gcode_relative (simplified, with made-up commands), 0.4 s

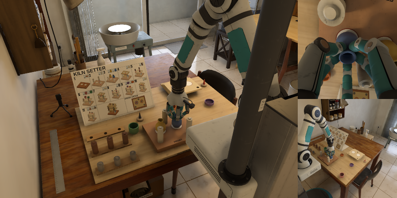R 447 94 103, -1 0 -100, 66 75 -1, 19, tips 0 -17 146, 18 -6 146, 11 15 146, -10 14 146, -17 -5 146. Base. Camera -374 554 860, 77 -29 -57, -38 -93 -4

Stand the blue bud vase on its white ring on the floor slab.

G91 G1 X-0.2 Y-0.1 Z0.9 A0.0 B0.0 C0.0 S30.0
M100 (thumb) 0.0 -10.8 2.6
M100 (index) 14.0 -4.4 3.5
M100 (middle) 8.1 10.5 3.4
M100 (ring) -8.6 11.9 3.3
M100 (little) -14.3 -4.2 3.3
